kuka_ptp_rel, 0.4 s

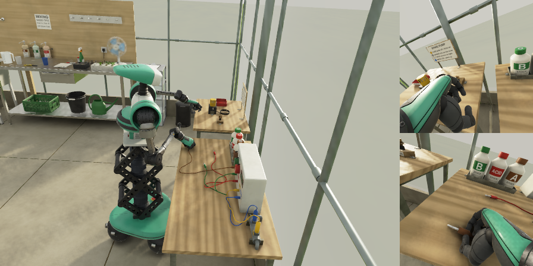R joints 8 7 -55 107 -25 -77 84, 376 87 -4, 13 35 -93, 94 -34 0, 1, tips 18 35 105, 18 58 107, 6 44 67, -9 40 59, -21 40 53. L joints -7 76 6 133 40 -56 72, 473 285 204, 28 -25 -93, -93 -30 -20, 14, tips 18 -26 106, 17 -67 108, 7 -43 74, -10 -40 66, -22 -39 59. Torso joints 290. Base. Camera -21 -1800 1111, 22 86 -45, 97 -22 5

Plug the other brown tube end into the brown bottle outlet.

R: PTP_REL {A1 0.41, A2 -0.14, A3 0.33, A4 1.92, A5 0.55, A6 -1.89, A7 -1.58}
R: GRIP(0.3)
R: SET_middle({middle_x 0.0, middle_y 0.0, middle_z -2.3})
R: SET_ring({ring_x -0.4, ring_y 1.3, ring_z -2.2})
R: SET_little({little_x -0.3, little_y 0.8, little_z -1.1})
L: PTP_REL {A1 -0.08, A2 -0.02, A3 0.09, A4 0.04, A5 -0.01, A6 -0.03, A7 0.00}
